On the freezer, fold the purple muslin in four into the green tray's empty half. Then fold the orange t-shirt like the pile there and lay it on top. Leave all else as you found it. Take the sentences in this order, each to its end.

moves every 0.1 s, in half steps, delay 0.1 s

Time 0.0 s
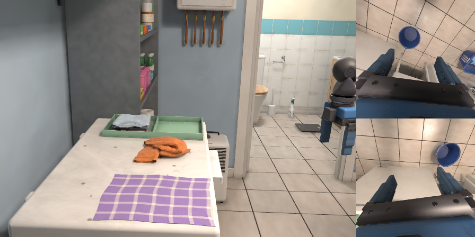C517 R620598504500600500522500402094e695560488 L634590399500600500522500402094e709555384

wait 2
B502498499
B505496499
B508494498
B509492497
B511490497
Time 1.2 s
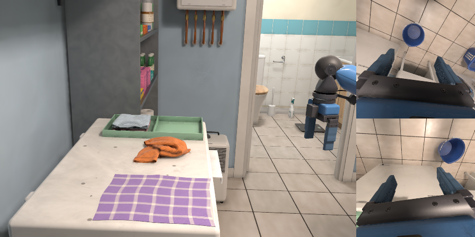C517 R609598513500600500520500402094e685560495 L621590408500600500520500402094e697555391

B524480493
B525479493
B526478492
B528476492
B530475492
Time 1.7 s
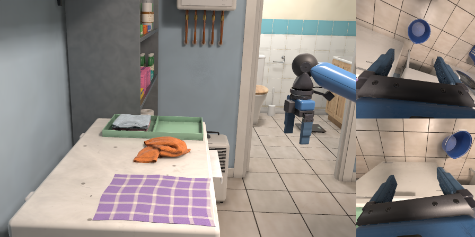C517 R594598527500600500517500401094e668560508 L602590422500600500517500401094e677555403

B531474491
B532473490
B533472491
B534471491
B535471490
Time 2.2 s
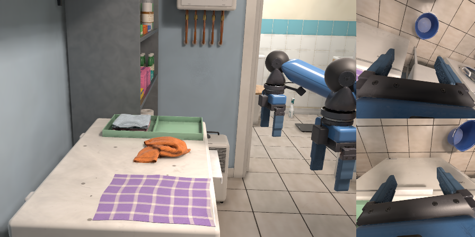C517 R576598544500600500514500401094e650560522 L581590438500600500513500401094e655555417

B536470489
B536470489
B536469490
B537469490
B537468489
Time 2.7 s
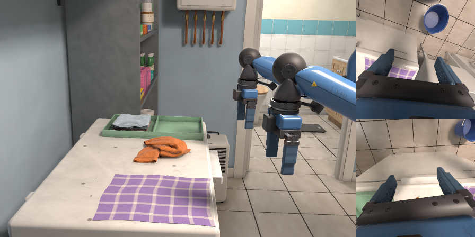C517 R558598564500600500509500400094e631560539 L559590458500600500509500400094e631555434

B537468489
B537469489
B537469490
R501498498 B536469490
B536470490
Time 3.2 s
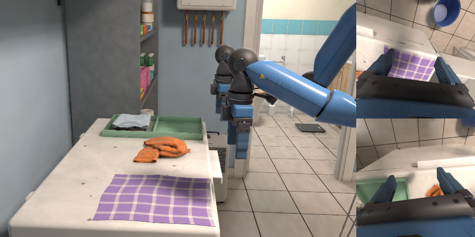C517 R541598583500600500506500400094e615560553 L538590477500600500506500400094e612555448

B535471489
B534471490
B533472491
B533473491
B531474491
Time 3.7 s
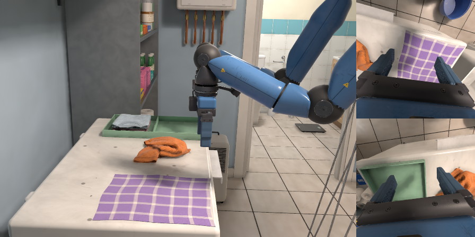C517 R524598605500600500502500400094e595560574 L516590499500600500502500400094e587555469

B530475491
B528476492
B527477492
B525479493
B524480493
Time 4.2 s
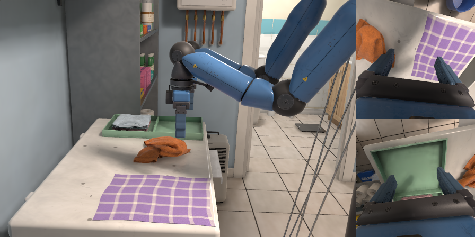C517 R512598621500600500498500400094e581560588 L501591516500600500498500400094e570555484

B522482494
B520483494
B518485495
B516487495
B513489496
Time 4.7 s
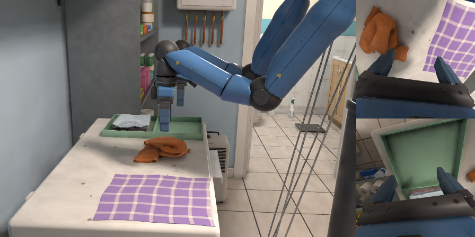C517 R503598633500600500496500400094e572560598 L490591528500600500496500400094e559555495

B511490497
B510492498
B508494498
B505496498
hold
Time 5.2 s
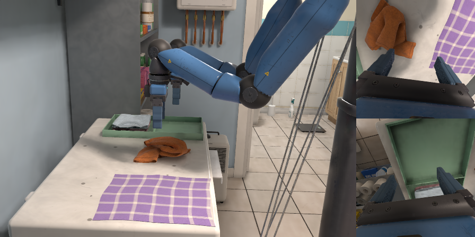C517 R500598639500600500495500400094e568560603 L485591533500600500495500400094e554555499

hold
hold
hold
hold
hold
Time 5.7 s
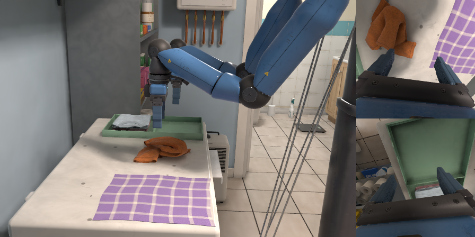C517 R500598638500600500495500400094e569560603 L486590533500600500495500400094e554555499

R497502460500486500460 L501504477500514500460
R496502419500472500460 L502506452500526500460
R497500402500468500460 L504506440500530500460
R497498402500470500500 L506506439500532500500
R496500404500468500470 L506506441500532500465
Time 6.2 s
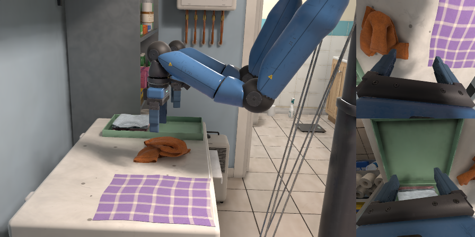C517 R499598619500600501517501402068e572562596 L486592522500600500474500404072e557558494

R494502407498468499500 L505506446500530500500
R492504408498468499500 L502506446500530500500
R495502408499468502500 L503508444498532499500
R496502407499468502500 L503506444497532500500
R495502405498470499500 L505506443499530502500
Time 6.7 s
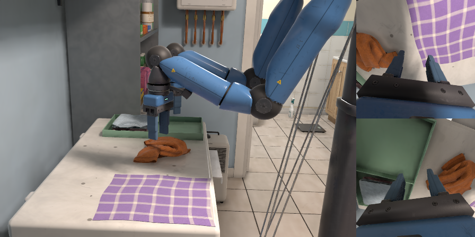C517 R497599596500600501544501410052e573563590 L487594508500600500449500414051e560560489

R495500405498470499500 L505506443500530500500
R495500405499468502500 L503506444500532500500
R496502407499468502500 L503508444500532500500
R496502407498468499500 L505508443500532500500
R495502408498468499500 L505506443499530502500
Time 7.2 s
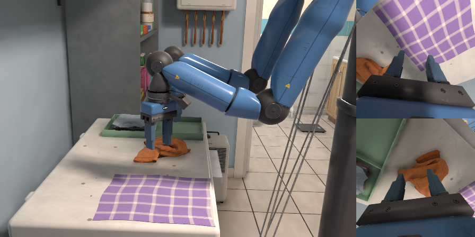C517 R496599567500600500571500429052e571562581 L488596491500600501424501436051e563562482

R494500407500470500500 L503506444497530500500
R495502405500470500500 L503506444498532499500
R495502405499468502500 L505506443500532500500
R496502407497468500500 L505506443500530500500
R496500407498468499500 L503506444500530500500
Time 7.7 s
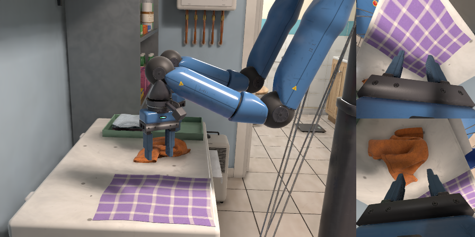C517 R494600544500600501587500451052e567560574 L489598477500600500409500458051e565562479

R495500405500468500500 L503506444500532500500
R494500407499468502500 L503506444499532502500
R495500408499470502500 L503506444499532502500
R496500407500470500500 L505506443498532499500
R496502407498468499500 L505506443498530499500
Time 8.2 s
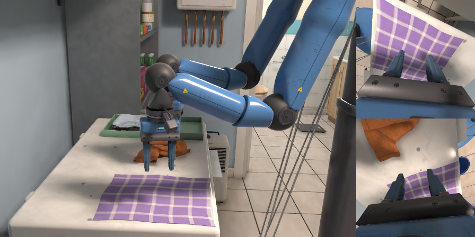C517 R492600516500600501598500482052e559552559 L490600460500600500400500490051e565562473

R495502414497470500500 L503506447500528500500
R496500446499482502500 L502504467500518500500
R499498483
hold
hold
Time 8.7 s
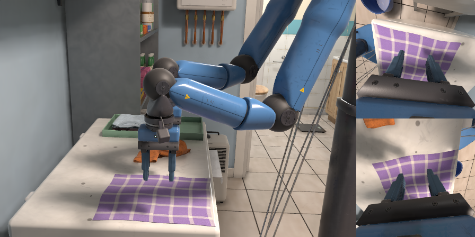C517 R492601503500600500600500496052e555547552 L490601452500600500400500504051e565562471

hold
hold
R498526499 L497528495
R497554500 L494554495
R496564502 L494564495499500502500
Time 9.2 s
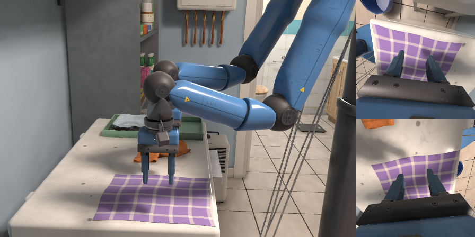C517 R491607504500600500600500496052e555547552 L489606452500600500400500504051e565562471

R496562502 L492564493
R497562503 L494564495
R499560502 L494560495
R500548500 L497546495
R500532500 L500532497
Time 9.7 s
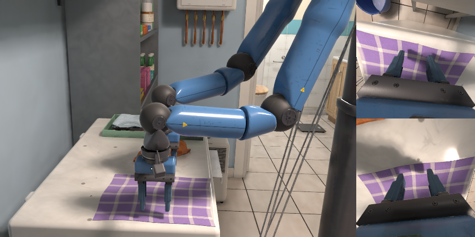C517 R491623504500600500600500496052e553545550 L488623450500600500400500504051e565562471

R500514500 L500516500
hold
hold
R502500501
hold
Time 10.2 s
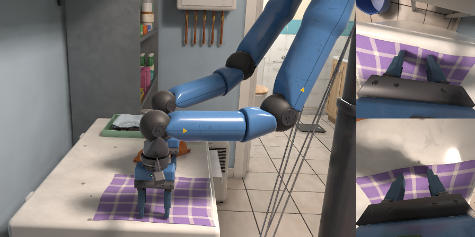C517 R491625504500600500600500496052e552544550 L488625450500600499400500504051e565562471

hold
R500500500 L500500500
R500502500 L500502500
R500504500
R500504500 L502502501
hold
R500502500 L500502500
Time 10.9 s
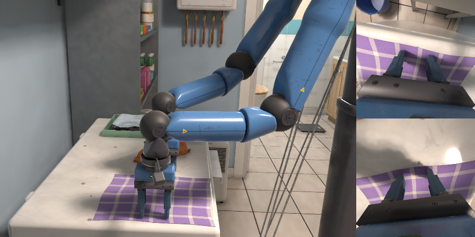C517 R491626504500600500600500496052e552544550 L488626450500600499400500504051e565562471

L500502500
R500502500 L500502500
hold
L500500500
hold
hold
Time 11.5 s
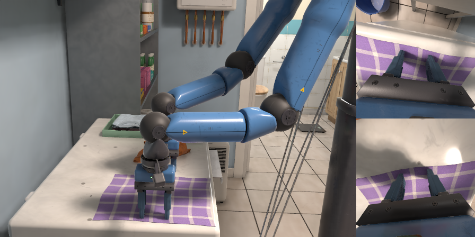C517 R490626504500600500600500496052e552544550 L488626450500600499400500504051e565562471

R500502500 L500500500
L500502500
R500504500
L500504500
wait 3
R500506500
hold
R500504500
L500506500
hold
hold
L500504500
hold
hold
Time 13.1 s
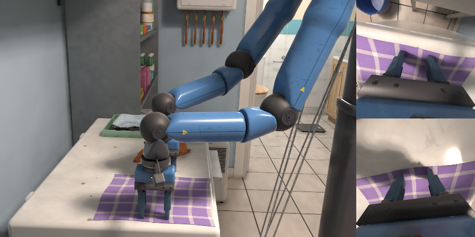C517 R490626504500600500600500496052e551543550 L488626450500600499400500504051e565562471

hold
R500506500 L500506500
hold
hold
R500506500498500499490 L500506500500500500490
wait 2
L500508500
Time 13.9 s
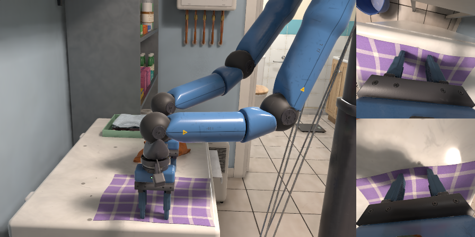C517 R490626504500600499600500496049e551543550 L488626450500600499400500504041e565562471

hold
R502508501 L500506500
R502508501501500498492 L500506500502500501493
hold
R503508500500500500497 L498508499500500500497
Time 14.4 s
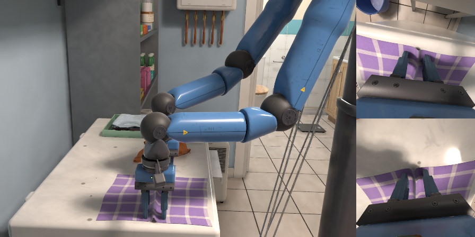C517 R490626504500600500600500496035e551543549 L488626450499600499400499504034e565562471

hold
R502506501500500500494 L500506500500500500494
hold
R500508500 L500506500501500498497
R500508500501500498497
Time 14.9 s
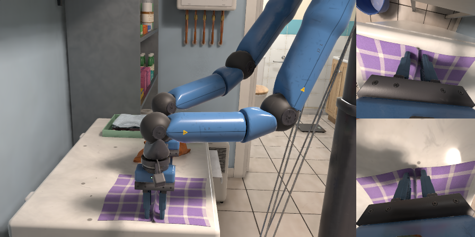C517 R491626504500600500600500496026e552544550 L488626450500600499400500504023e565562471

R500508500501500498490
R500506500 L500508500
R502506501 L500508500502500501494
hold
R502508501 L500508500500500500497
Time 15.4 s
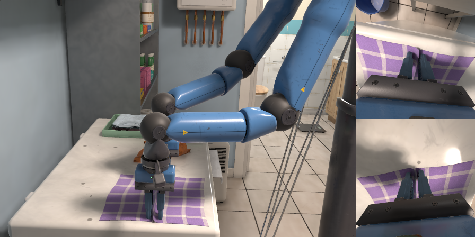C517 R491626504500600500600500496017e551543549 L488626450499600500400499504018e565562471

hold
R502508501498500499493 L500506500500500500494
hold
L500508500501500498497
hold
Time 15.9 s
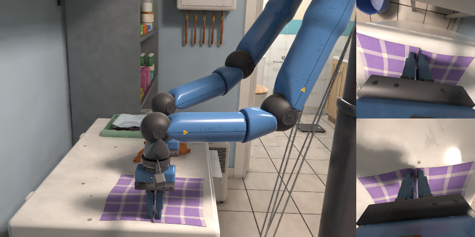C517 R490626504500600500600500496010e551543550 L488626450499600499400499504007e565562471

hold
L500506500500500500503
R502506501500500500495 L500506500500500500495
R502506501500500500495 L501508498
R502508501 L501508498500500500495
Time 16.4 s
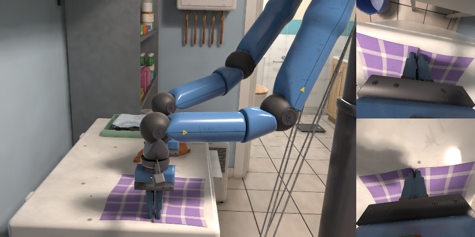C517 R490626504500600499600500496005e552544550 L487626450499600499400499504009e565562471

hold
hold
R502508501501500498490
hold
hold
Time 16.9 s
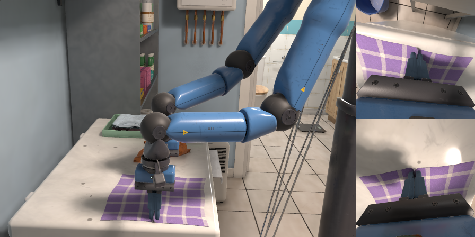C517 R490626504500600500600500496005e551543549 L487626450499600499400499504002e565562471

R502506501 L500506500
hold
hold
L501508498
hold
hold
R500508503
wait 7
L500506500
R502506501
L501508498
hold
R500508503
hold
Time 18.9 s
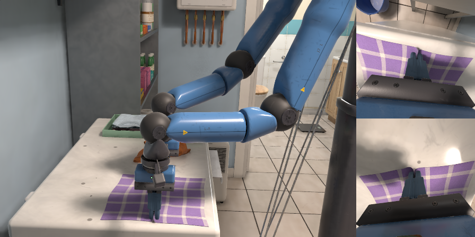C517 R490626504500600500600500496003e551543549 L487626450499600499400499504002e565562471

L500506500
hold
R502506501 L500508500
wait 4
R500508503 L501506498
hold
hold
L500508500
R502506501
hold
hold
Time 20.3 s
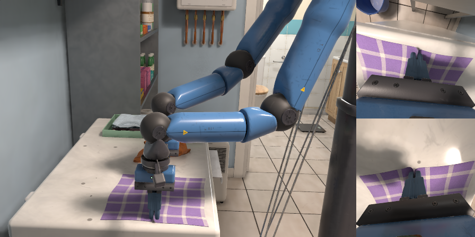C517 R490626504500600500600500496003e551543549 L487626450499600499400499504002e565562471

hold
hold
hold
R500508503
L500506500
hold
R500506503 L500508500
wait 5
R500486503500500500500 L503486500502500501500
R500466503500500503500 L503464500502502501500
R500454503502500504500 L503452500502502504500
